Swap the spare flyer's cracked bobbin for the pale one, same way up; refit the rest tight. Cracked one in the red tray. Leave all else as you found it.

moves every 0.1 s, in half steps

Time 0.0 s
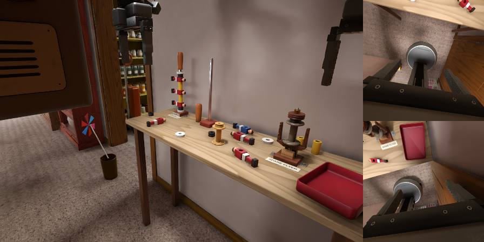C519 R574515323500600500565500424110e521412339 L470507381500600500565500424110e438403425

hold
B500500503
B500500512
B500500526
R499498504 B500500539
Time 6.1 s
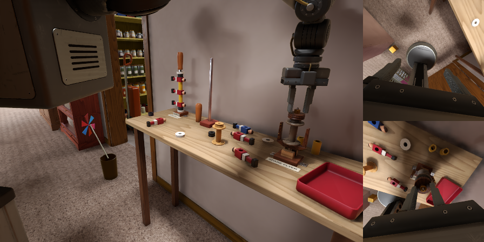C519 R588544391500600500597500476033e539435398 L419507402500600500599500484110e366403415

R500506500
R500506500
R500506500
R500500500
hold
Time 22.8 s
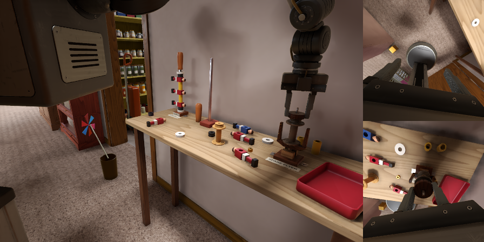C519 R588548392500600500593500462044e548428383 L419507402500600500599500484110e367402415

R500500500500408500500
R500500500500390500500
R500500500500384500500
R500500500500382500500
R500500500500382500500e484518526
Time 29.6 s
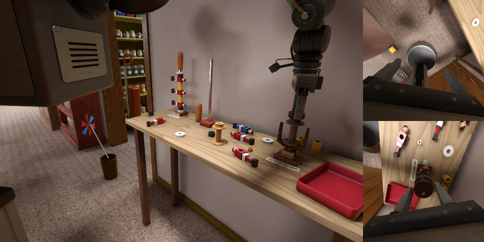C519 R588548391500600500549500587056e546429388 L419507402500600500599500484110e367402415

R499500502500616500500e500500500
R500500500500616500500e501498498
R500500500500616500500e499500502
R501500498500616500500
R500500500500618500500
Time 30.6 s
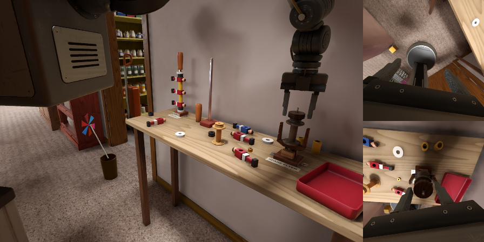C519 R588548392500600500586500449056e549427383 L419507402500600500599500484110e367402415

hold
R500498500500500500460
R500498500500500500460
R500500500500500500460
R500500500500500500490
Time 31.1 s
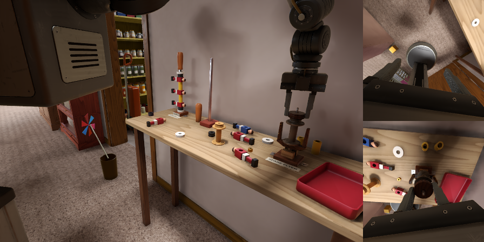C519 R588548392500600500586500449045e549427383 L419507402500600500599500484110e367402415

R500500500500494500490
R500500500500476500490
R500500500500452500500
R500500500500420500500
R500500500500396500500
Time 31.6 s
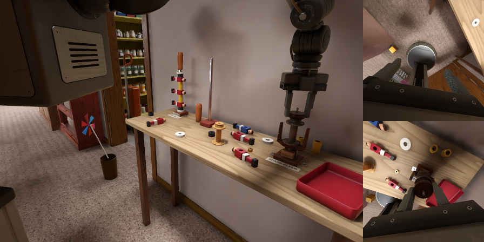C519 R588548392500600500599500488045e547428386 L419507402500600500599500484110e367402415

R500500500500384500500
R500500500500380500500
R500500500500380500500
R500500500500382500500
R500500500500382500500e488520523
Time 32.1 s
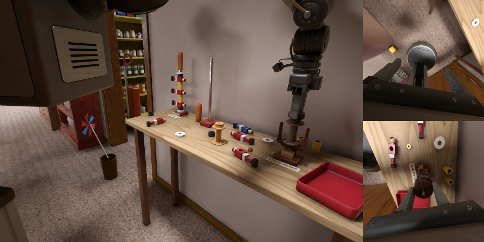C519 R588548392500600500562500578045e543434394 L419507402500600500599500484110e367402415

R500500500500382500500
R500500500500380500500
R500500500500382500500
R500500500500384500500
R500500500500382500500
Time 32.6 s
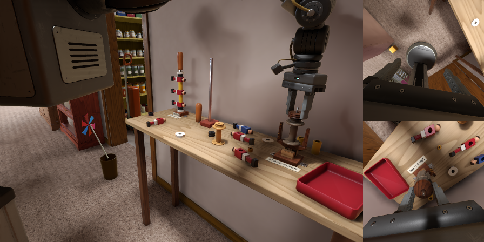C519 R588548391499600500465500594045e539440400 L419507402500600500599500484110e367402415

R500500500500382500500e489526519
R500500500500382500500
R500500500500380500500
R500500500500380500500
R500500500500380500500
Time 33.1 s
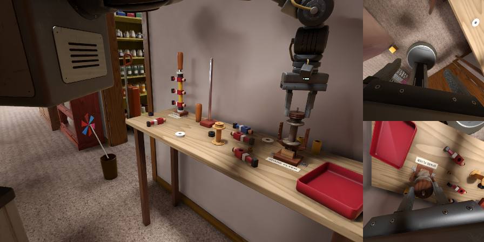C519 R588548391500600500402500518045e536447405 L419507402500600500599500484110e367402415

R500500500500382500500e493526513
R500500500500382500500
R500500500500382500500
R500500500500382500500e495524509
R499500502500382500500e499508502
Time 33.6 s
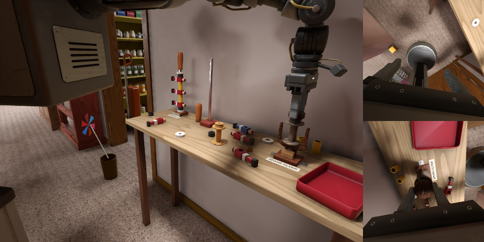C519 R588548391500600500433500425045e535454408 L419507402500600500599500484110e367402415

R499500502500382500500e500502500
R499500502500382500500e501496498
R500498500500382500500
R500496500500382500500e500500500
R498494499500380500500e500498500
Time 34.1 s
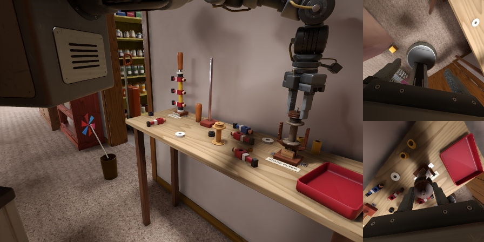C519 R588548392500600500530500404045e534455408 L419507402500600500599500484110e366402415

R498494499500394500500
R498494499500436500500
R498494499500476500500
hold
R500500500
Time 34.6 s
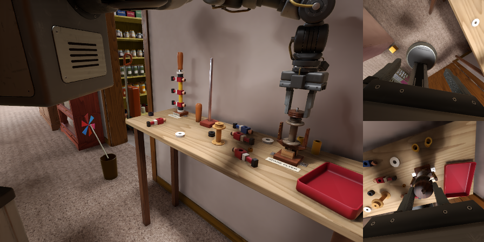C519 R588547392500600500564500423045e534456409 L419507402500600500599500484110e367402415

hold
R500486500
R500466500
R498452499
R497450497e494452492
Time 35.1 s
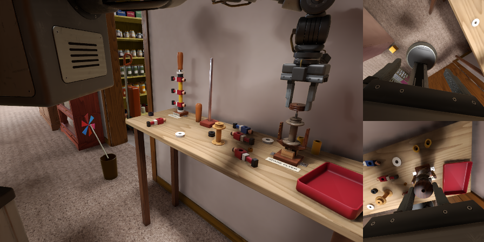C519 R588540392500600500564500423045e533452408 L419507402500600500599500484110e367402415

R485466482500506500500e493448489
R468490463500512500500e489464496
R457526447500520500500
R455556442500526500500
R458580445499528502500
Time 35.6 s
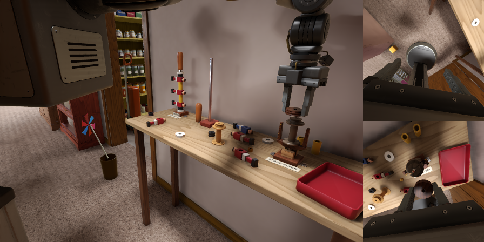C519 R580545381501600501551500414045e532448408 L419507402500600500599500484110e367402415

R462590451499528502500
R465596454497528501500e512582508
R464596458500528500500
R463598461500528500500
R465596467500528500500
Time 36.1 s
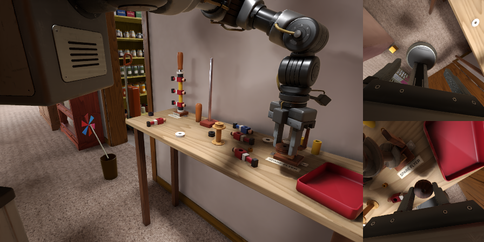C519 R571569370500600500529500404045e535467409 L419507402500600500599500484110e367402415

R475592474500522500500
R484578484500516500500
R492560493
R496542499
R497522501
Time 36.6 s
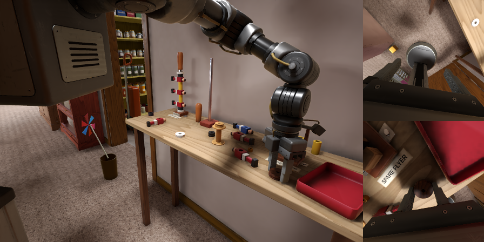C519 R568585367500600500520500402045e536483408 L419507402500600500599500484110e367402415

hold
hold
hold
R500500500
hold
hold
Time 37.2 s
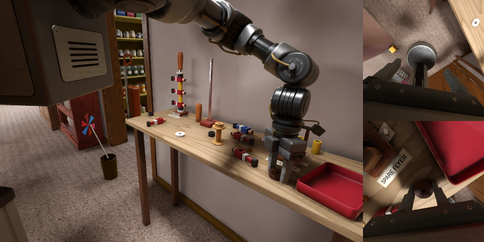C519 R568585367500600500520500402045e536483408 L419507402500600500599500484110e367402415

hold
hold
R500500500500500500513
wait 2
R500500500
R500490500
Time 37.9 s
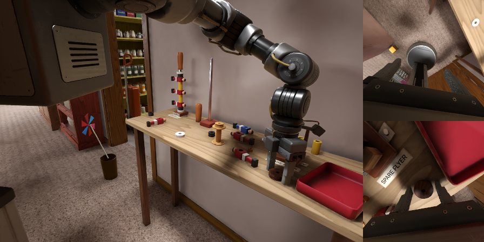C519 R568585367500600500520500402058e536483408 L419507402500600500599500484110e367402415

R500470500
R501440503
R506412508
R513398517
R522396527
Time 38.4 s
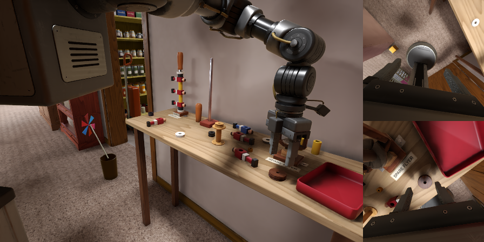C519 R569569369500600500520500402058e535471409 L419507402500600500599500484110e367402415

R532400537e486410504
R539408546500500500500
R547414553
R551420560
R552432563
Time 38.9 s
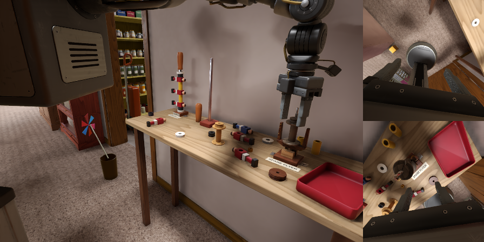C519 R579546381500600500519500402058e532451409 L419507402500600500599500484110e367402415

R549446560
R542470549
R529496533
R515528518
R506552506
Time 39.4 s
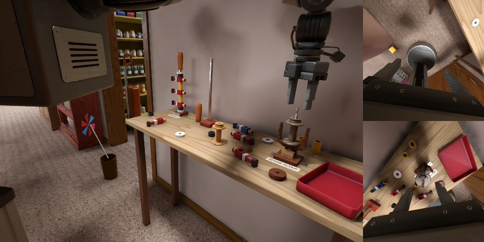C519 R588541391500600500519500402058e534448407 L419507402500600500599500484110e367402415

R500560500e512538502
R500552500
R500534500
hold
hold
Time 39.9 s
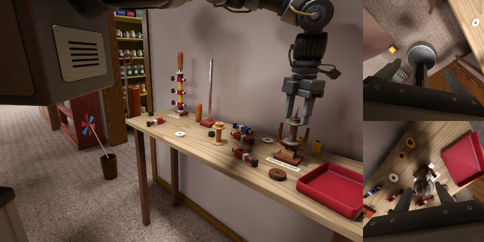C519 R588552392500600500520500402058e536455407 L419507402500600500599500484110e367402415

hold
hold
R500500500500500500460
R500500500500500500460
R500500500500500500460
R498500499500500500460
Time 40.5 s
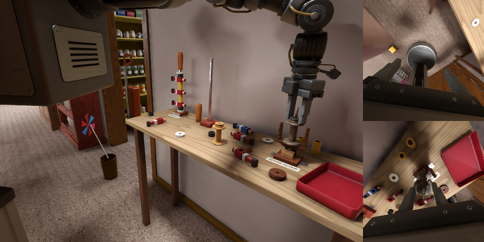C519 R588552392500600500519500402035e536455407 L419507402500600500599500484110e367402415

R498500499500500500460
R500500500500500500490
R500494500500500500490
R500474500500500500490
R500448500
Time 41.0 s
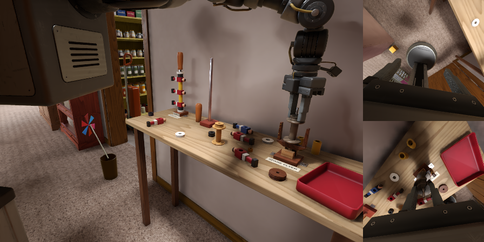C519 R589549392500600500519500402031e535454407 L419507402500600500599500484110e367402415

R498422499
R498404499
R498398499e484426486
R500398500e485414476
R501410498e487416470
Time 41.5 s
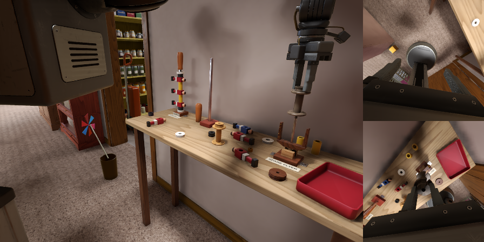C519 R588525392500600500520500402031e531437405 L419507402500600500599500484110e367402415

R501426492e490434473
R508460467
R515496440
R521536416
R523558404
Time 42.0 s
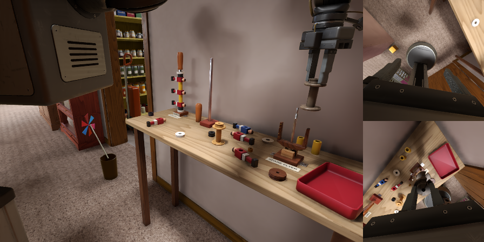C519 R591522379500600500520500402031e535431399 L419507402500600500599500484110e367402415

R522574406
R520582412e563556471
R517590421e560570474
R515596427
R515604440
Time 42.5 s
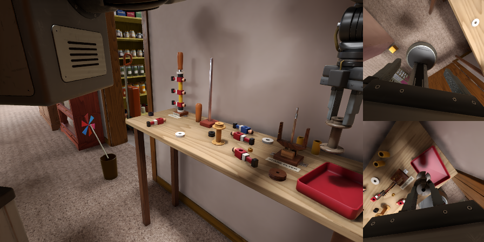C519 R596544358500600500519500402031e550447392 L419507402500600500599500484110e367402415

R512606453
R506598470
R502580484
R499558496
R499538497
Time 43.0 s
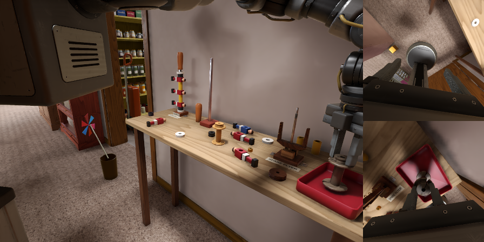C519 R598565353500600500519500402031e558464387 L419507402500600500599500484110e367402415

R500518500
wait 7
R500500500500500500525
hold
hold
hold
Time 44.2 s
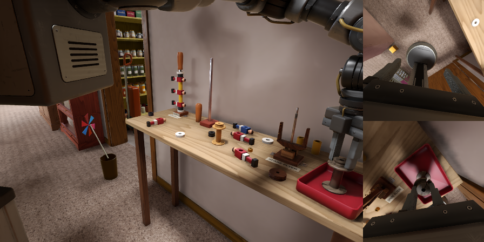C519 R598566352500600500519500402031e558465387 L419507402500600500599500484110e367402415

hold
hold
R500500500
hold
R500498500
R499480502
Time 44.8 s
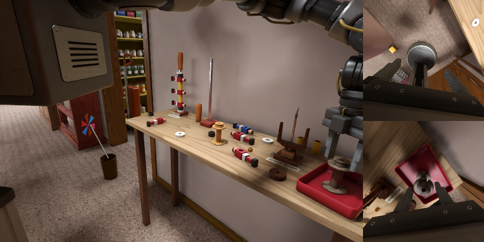C519 R598566352500600500520500402056e558465387 L419507402500600500599500484110e367402415

R496458505
R477446524
R456444548
R436458573
R426472589
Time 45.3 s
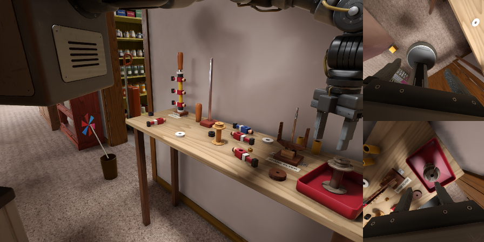C519 R590555361500600500519500402056e549457396 L419507402500600500599500484110e367402415

R421486593e414474569
R421492593
R419498592
R419502590
R419506592
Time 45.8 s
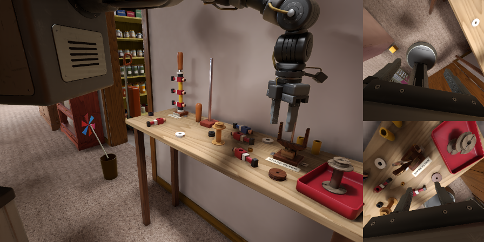C519 R570553384500600500519500402056e526453413 L419507402500600500599500484110e367402415

R421508593
R421510593e403496536
R422510589e405496528
R421512593e405500524
R421516591e411504517
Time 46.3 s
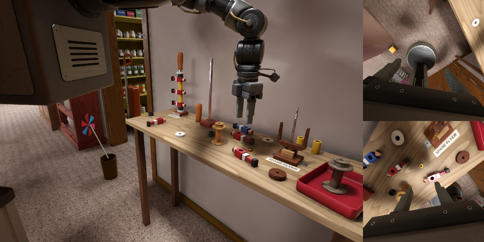C519 R550556407500600500519500402056e501452421 L419507402500600500599500484110e367402415

R425518586
R432518578
R452518557
R468520536
R486514516
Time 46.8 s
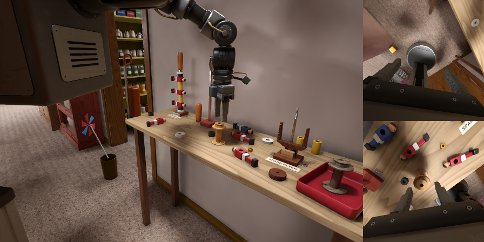C519 R535560424500600499519499402056e485455424 L419507402500600500599500484110e367402415

hold
hold
hold
hold
R502512501
R503526499
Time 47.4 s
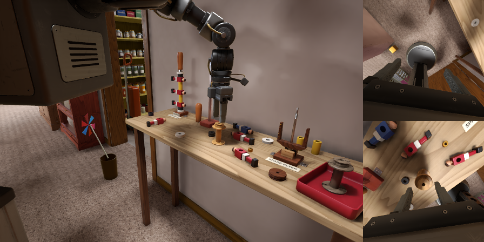C519 R535562425500600500519500402056e485456424 L419507402500600500599500484110e367402415

R503532499
R503526499
R500514500
hold
R500500500
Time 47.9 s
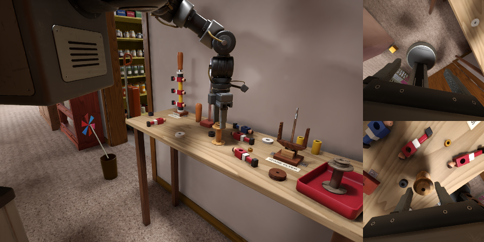C519 R535567425500600500519500402056e486461424 L419507402500600500599500484110e367402415

hold
hold
R500500500500500500460
R500498500500500500460
R500498500500500500460
R500498500500500500460
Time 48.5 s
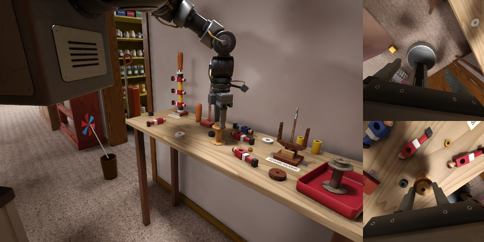C519 R535567425500600500520500402037e486461424 L419507402500600500599500484110e367402415

R500500500500500500463
hold
R501488498
R503466497
R516440491
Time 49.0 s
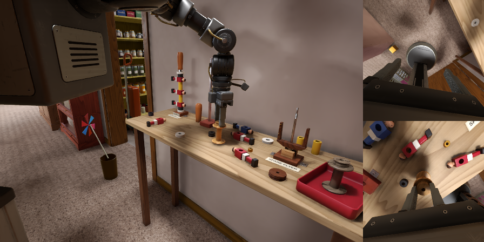C519 R536564424500600500520500402032e486459424 L419507402500600500599500484110e367402415

R533422478e526438488
R550414467
R563416459
R570422457
R574426454
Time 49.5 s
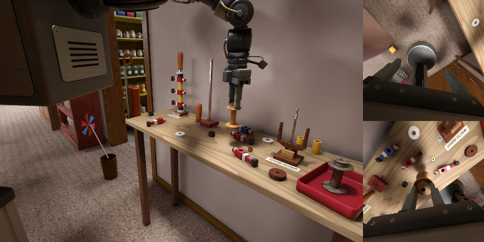C519 R548544417500600500519500402032e495444420 L419507402500600500599500484110e367402415

R576428453
R577432451e566454468
R579436449e568454463
R582440448
R583444446
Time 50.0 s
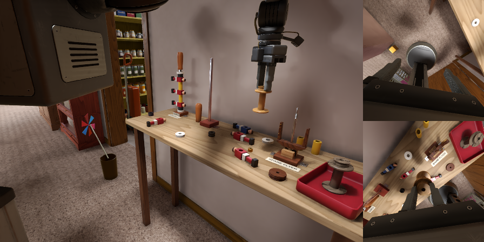C519 R568527404500600500520500402032e512432412 L419507402500600500599500484110e367402415

R584446447
R579456449
R571468455
R554486466
R533506480
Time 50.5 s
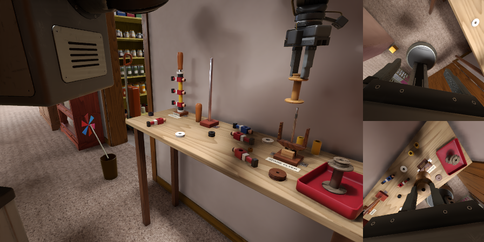C519 R587518393500600500520500402032e528428402 L419507402500600500599500484110e367402415

R513516492
hold
hold
hold
hold
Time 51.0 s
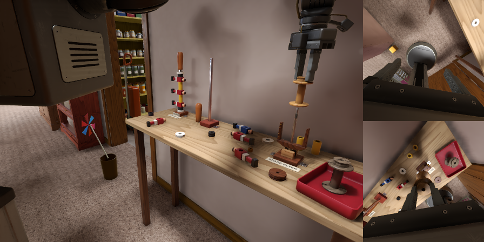C519 R588520392500600500520500402032e530430401 L419507402500600500599500484110e367402415

R498504499
R497508501
R497512501e502502501
R500516500
R501522498
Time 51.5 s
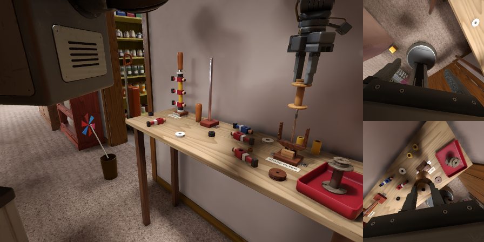C519 R588522392500600500519500402032e531431402 L419507402500600500599500484110e367402415

R501530498
R500540500
R499552502
R500566500
R500576500
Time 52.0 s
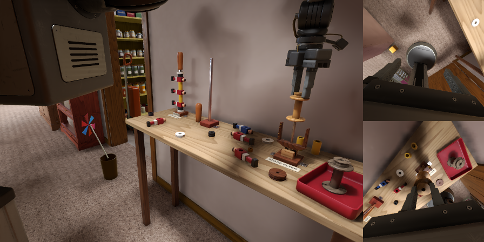C519 R588534392500600500520500402032e533439404 L419507402500600500599500484110e367402415

R501580498e516552508
R500576500e515548505
R498562499
R498544499
R498522499
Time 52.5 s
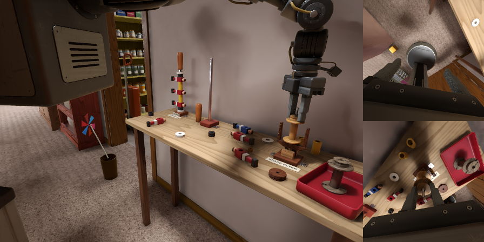C519 R588551391500600500520500402032e537450406 L419507402500600500599500484110e367402415

R500508500
R500502500
hold
hold
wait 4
R500500500500500500531
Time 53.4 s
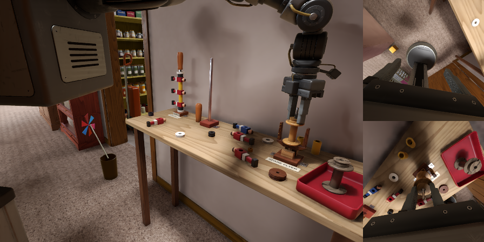C519 R588551392500600500520500402032e537451406 L419507402500600500599500484110e367402415

hold
hold
R500500500
hold
hold
R500490500
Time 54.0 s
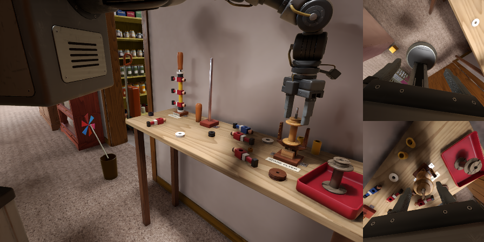C519 R588552392500600500520500402063e537451406 L419507402500600500599500484110e367402415

R500470500
R500448500
R498434499
R492442493
R481470476
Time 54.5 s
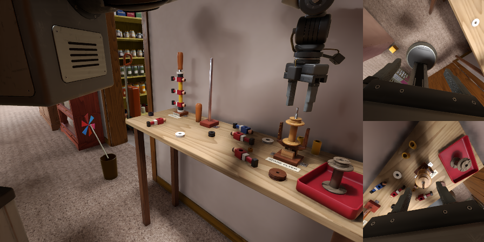C519 R588540391500600500520500402063e534443405 L419507402500600500599500484110e367402415

R464504458
R449536440e492514510
R442558431
R442572431
R448582437
